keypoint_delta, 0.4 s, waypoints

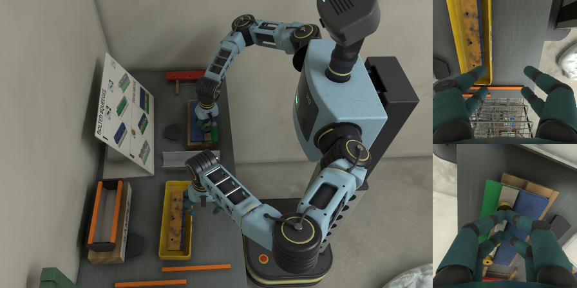R -32 1047 892, -4 100 9, -94 0 -35, 0, tips 18 -4 130, 19 5 131, -19 3 131, -19 -7 130. L -30 950 486, 0 100 0, 100 0 5, 54, tips 19 35 131, 19 -35 131, -19 -35 130, -19 34 131. Base. Camera 1125, 1 80 61, 100 -1 0

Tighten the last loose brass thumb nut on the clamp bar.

R507508498524499472527499521t500516491i500475484m500475484r500523486 L499500501501500499501500499t500500500i500501500m500500500r500500500 B500500500
